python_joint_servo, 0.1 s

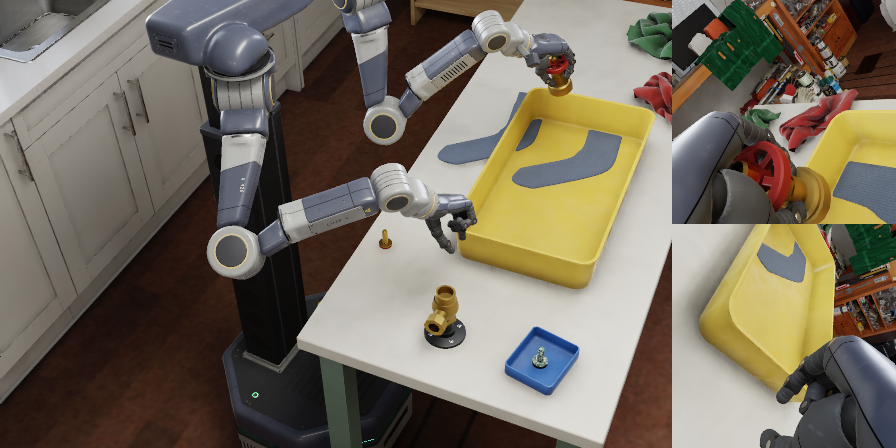R joints 60 49 -86 106 66 -62 -53, 463 -103 165, 37 0 -93, 10 99 3, 14, tips 15 27 124, 16 67 125, 6 44 74, -10 40 66, -21 39 59. L joints -25 23 50 113 -38 -74 16, 465 423 226, 18 25 -95, -55 -78 -31, 20, tips 16 -30 123, 22 -65 124, 5 -65 124, -13 -64 122, -28 -66 110. Torso joints 677. Base. Camera 1001 -1293 1405, -42 61 -67, 86 51 -7
right.servo_j([1.045, 0.856, -1.507, 1.852, 1.144, -1.078, -0.929])
right.gripper.move(0.014)
right.move_thumb(0.015, 0.027, 0.124)
right.move_index(0.016, 0.067, 0.125)
right.move_middle(0.006, 0.044, 0.074)
right.move_ring(-0.010, 0.040, 0.066)
right.move_little(-0.021, 0.039, 0.059)
left.servo_j([-0.441, 0.398, 0.873, 1.980, -0.656, -1.283, 0.281])
left.gripper.move(0.020)
left.move_thumb(0.016, -0.030, 0.123)
left.move_index(0.022, -0.065, 0.124)
left.move_middle(0.005, -0.065, 0.124)
left.move_ring(-0.013, -0.064, 0.122)
left.move_little(-0.028, -0.066, 0.110)
torso.move(0.677)
base.move(0.000, 0.000, 0.000)

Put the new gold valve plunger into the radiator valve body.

right.servo_j([1.133, 0.805, -1.635, 2.028, 1.034, -1.113, -0.816])
right.move_thumb(0.016, 0.026, 0.124)
right.move_index(0.015, 0.067, 0.125)
left.servo_j([-0.441, 0.403, 0.871, 1.983, -0.659, -1.288, 0.276])
left.gripper.move(0.005)
left.move_thumb(0.019, -0.051, 0.116)
left.move_index(0.020, -0.051, 0.120)
left.move_middle(0.004, -0.061, 0.121)
left.move_ring(-0.013, -0.065, 0.122)
left.move_little(-0.028, -0.065, 0.110)
base.move(0.000, 0.000, 0.001)
